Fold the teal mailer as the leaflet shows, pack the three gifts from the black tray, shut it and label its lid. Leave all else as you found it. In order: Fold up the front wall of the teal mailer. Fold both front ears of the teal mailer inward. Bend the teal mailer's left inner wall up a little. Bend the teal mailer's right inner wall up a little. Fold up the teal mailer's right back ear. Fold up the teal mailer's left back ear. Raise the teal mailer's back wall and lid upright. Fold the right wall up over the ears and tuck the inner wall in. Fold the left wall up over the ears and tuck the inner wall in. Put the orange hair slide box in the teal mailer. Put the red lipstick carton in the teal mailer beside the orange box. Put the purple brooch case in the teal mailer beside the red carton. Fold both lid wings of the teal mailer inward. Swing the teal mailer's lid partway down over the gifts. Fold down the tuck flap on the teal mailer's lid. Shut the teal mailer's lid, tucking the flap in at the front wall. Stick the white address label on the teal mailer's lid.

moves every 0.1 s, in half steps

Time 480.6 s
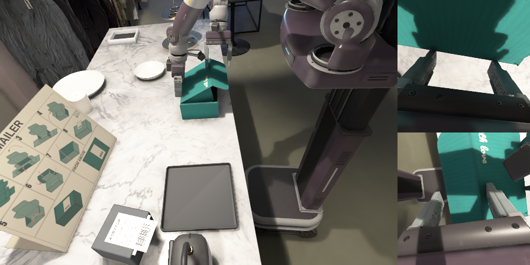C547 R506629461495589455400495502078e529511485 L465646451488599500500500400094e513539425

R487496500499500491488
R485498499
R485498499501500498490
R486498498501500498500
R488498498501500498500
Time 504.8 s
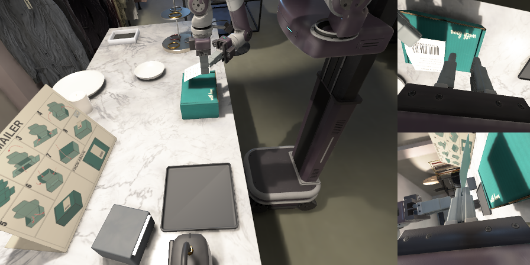C547 R496626462431517430512599512000e526549500 L494619439500600500501500400029e536506432

hold
hold
R502500501
hold
hold
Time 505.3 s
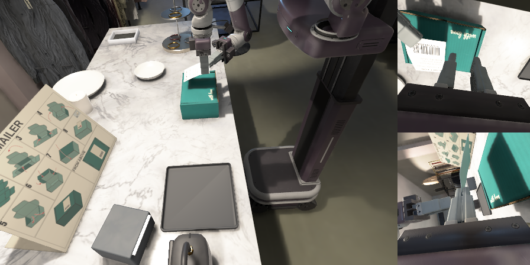C547 R496626462431517430512599512000e526549500 L494619439500600500501500400029e536506432

R503516499500498500500 L489508515
R504536499502496501500 L473518531
R504544501 L453530552
R504544501500498500500 L443536565
R507540504 L442542567
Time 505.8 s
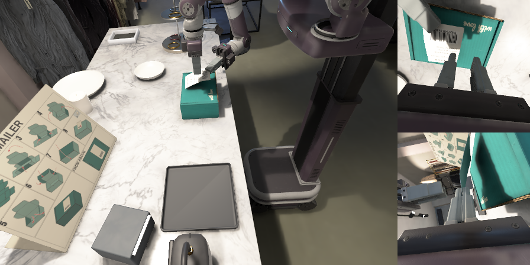C547 R496634462432517429511599513000e525557500 L487623446500600500501500400029e529515438

R509534505 L448546561
R509530505 L464550545
R509526505 L480552529
R508514503 L491552516
L497548509
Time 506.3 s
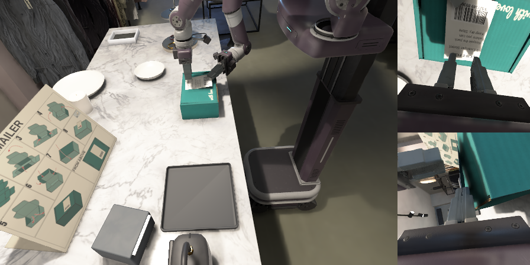C547 R497642463432517429512599512000e526565502 L476638459501600500501500400029e522530445

R503500499 L501540504
L501532503
L502528501
L502524501
L502516501
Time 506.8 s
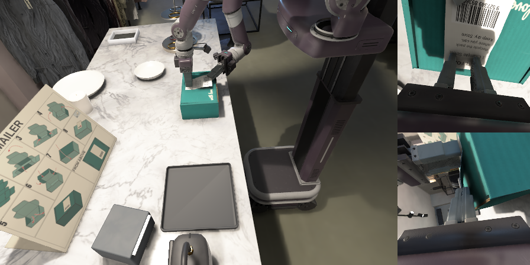C547 R497643463432517429512599513000e526565502 L475646460500600500500500400028e520537446

hold
hold
R502498501500498500513
hold
hold
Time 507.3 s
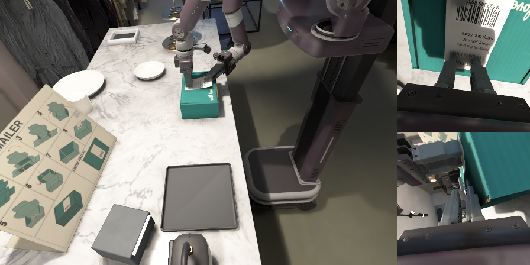C547 R497643463432517428512599512014e526565502 L475647460500600500501500400029e520538446

L503506499
hold
hold
R504498501
R516498514
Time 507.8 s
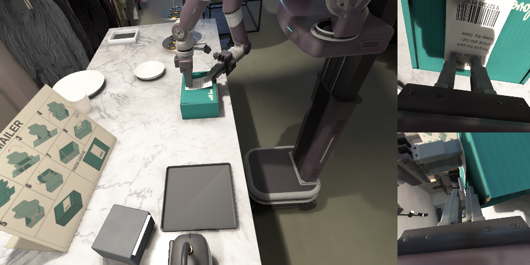C547 R498642464432517428512599512014e526565502 L475647460499600500501500400029e520538446

R530494531
R537490548
R537482561500500500500
R529470577
R520460587 L504504499
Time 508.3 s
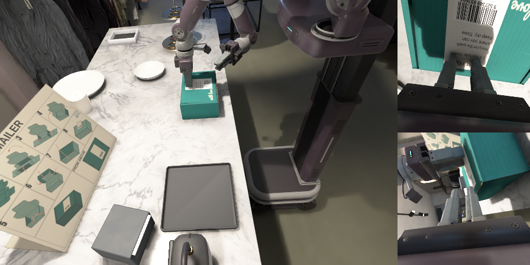C547 R506638479432518429512598513014e525563519 L475647460499600500501500400029e520538446

R512462578 L515492499
R511472556 L528480499
R507482530 L540480499
R504492508502500501500 L551496498
L541514497
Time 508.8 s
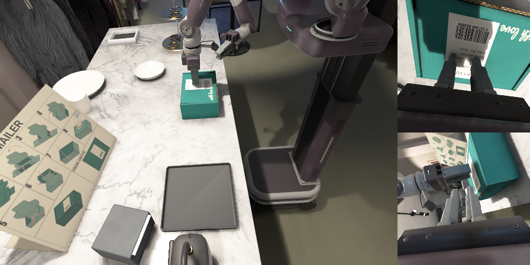C547 R508633489432518429512598513014e528557537 L484645460500600500501500400029e523532447

R501498496 L522522497
L507518498
L504504499
L515492501
L530480499
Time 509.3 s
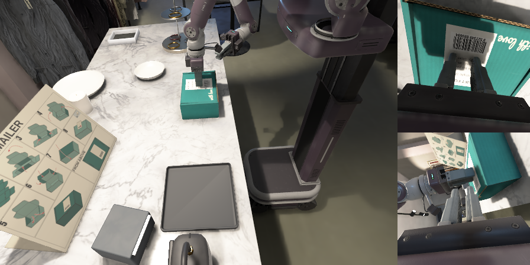C547 R507633489432518429512598513014e528557536 L487646460500600500501500400029e524532447

L542482499
L551496500
L540514501
L520522498
L507518498
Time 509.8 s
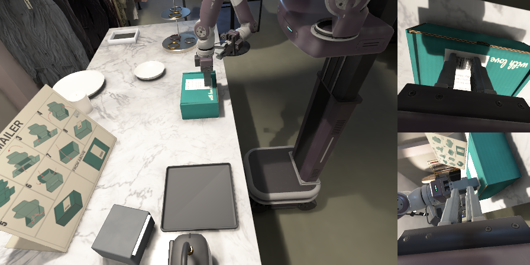C547 R508632489432518429512598513014e528557536 L495647460500600500501500400029e526529448

L503504499
L503486499
L503464497
L503434484
L509418467500500500507
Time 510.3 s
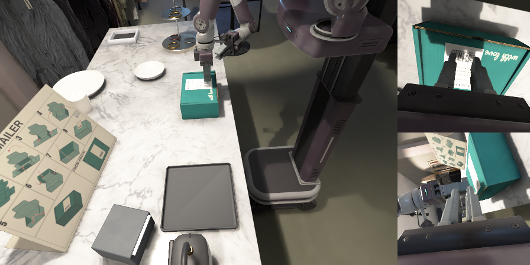C547 R507633489432518429512598513014e528557536 L496638458500600500501500400029e529523447

L512426439
L513444416500500500513
L515456404
L514458401499500497519
L516458402
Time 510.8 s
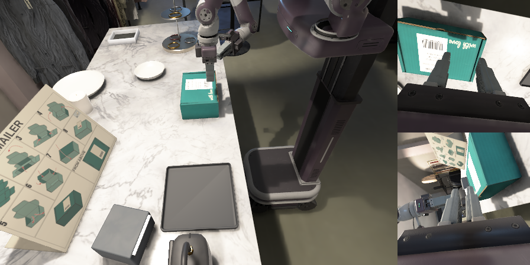C547 R508633489432518429512598513014e528557536 L499625436500600501500501400048e535509433

L516460406
L516468425
L511478449
L505488472
L501494490500498500503
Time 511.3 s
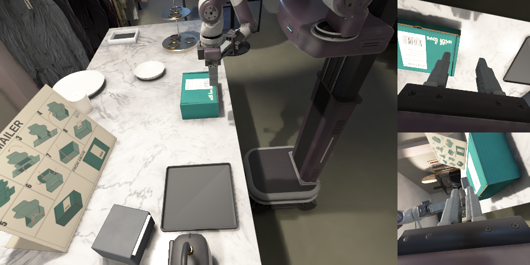C547 R508633489432518429512598513014e528557536 L501619422500600500500500400048e539503423

hold
hold
hold
hold
R506486515500500500512
R509472530500500500536
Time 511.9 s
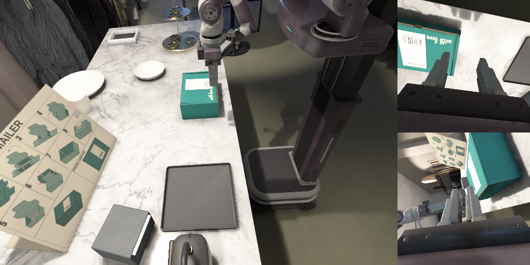C547 R508632490432518429512598513015e529556538 L501619422500600501501501400051e539503423

R513456549
R517448556500498500514
R515452551
R511466535
R505482516
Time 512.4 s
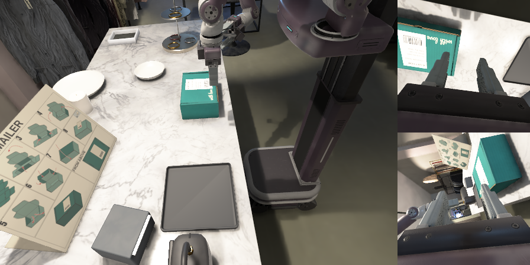C547 R511621502433518428512598513060e537544553 L501619423500600501501501400051e539503423

hold
R501498498
R503498499
hold
L504498499
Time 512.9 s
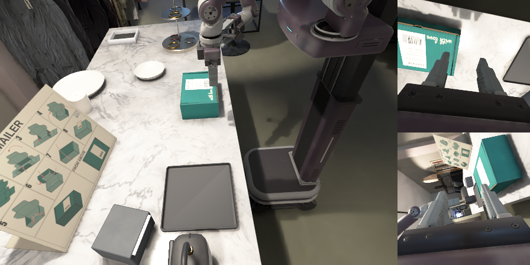C547 R511620503433518428512598513060e537543554 L501619423500600501501501400051e539503423

hold
hold
hold
hold
hold
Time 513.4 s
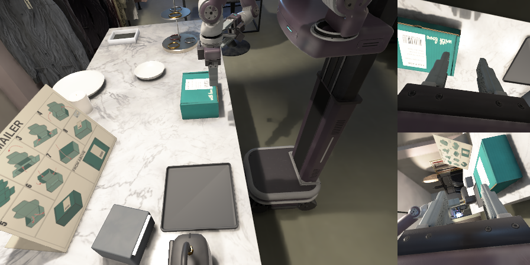C547 R511620503433518428512598513060e537543554 L501619423500600501501501400051e539503423

hold
hold
hold
hold
hold
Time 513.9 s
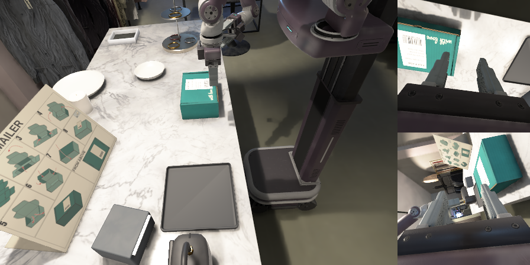C547 R511620503433518428512598513060e537543554 L501619423500600501501501400051e539503423

done
